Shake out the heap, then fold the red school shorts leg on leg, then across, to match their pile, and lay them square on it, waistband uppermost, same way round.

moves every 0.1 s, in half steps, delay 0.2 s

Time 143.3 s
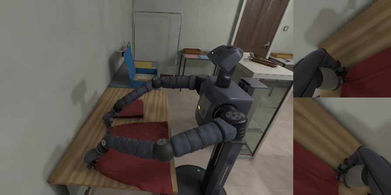C530 R434700485500600499400500501000t516539625i522551626m504547625r487547621l473549609e524622523 L431700401500600500600500499000t512458624i522450626m502449626r488453622l472451609e523627364

R500502500
L500500500
hold
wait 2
R498502500
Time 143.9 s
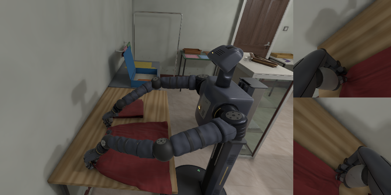C530 R434700485500600500400500501000t516539625i522551626m504547625r487547621l473549609e524623523 L430700401500600500600500499000t512458624i522450626m502449626r488453622l472451609e523627365

hold
hold
R500502502
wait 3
Rt504536481i497478490m501492495r500503501l499502500 L500502500t508466482i497520490m503510495r499497500l500497501
Rt501514493i499497497m500508499r500509501l497512502 Lt505489494i499502498m502496498r499489501l498488502
Rt499486500i499518501m500521502r498526501l498525501 Lt503517501i500481501m501482500r499477502l499476501
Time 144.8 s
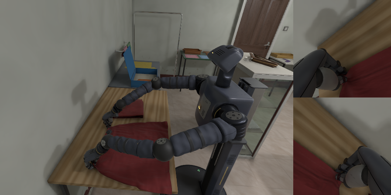C530 R434700485500600500400500501000t516539625i522551626m504547625r487547621l473549609e524623522 L430700401500600500600500499000t512458624i522450626m503448626r488452622l472451609e523627365

Rt499475500i499524500m500529501r499528500l500526500 Lt503527501i500476500m500479499r500477500l500476500
Rt500472500i499523499m501524500r501521499 Lt503530501i498477499m500482499r501484499
Rt500483500r501510499l501510498 Lt501517500i499485499m500488500r501491498l502491499
Rt500495500m500504499l501504499 Lt500505500i499494500r501493499l501494499
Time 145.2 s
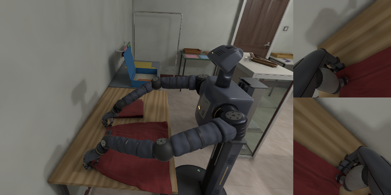C530 R434701485500600500400500501030t515525625i521569627m504570627r486573622l471574611e524623522 L430700401500600500600500499029t515475625i522431626m504430625r487430623l471427611e523627365

Rt500501500i500501500r500501500 Lt500499500l501496499
Lr500497500
hold
hold
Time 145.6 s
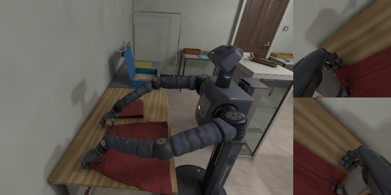C530 R434701485500600500400500501048t515515624i521578625m504578625r487578622l472580609e524623522 L430700401500600500600500499048t515485624i521422626m504422625r488422621l472420609e523627365

hold
R500490498500500502500 L500490500500500502500
R502478498500500506500 L502478500500500504500
R504460500500502512500 L504458498500500510500
R506446500502500514500e506464534 L506444498500500516500e508466458
R508440500502496514500e510462536 L508446496500504518500
